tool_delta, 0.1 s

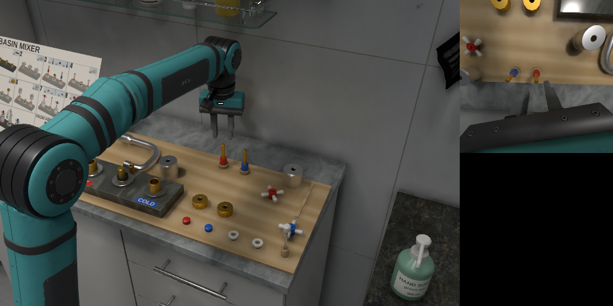R -26 660 1009, 0 100 0, -98 0 17, 30. Base. Camera 779, -1 58 81, 100 1 0

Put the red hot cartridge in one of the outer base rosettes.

R501501515 B500500500
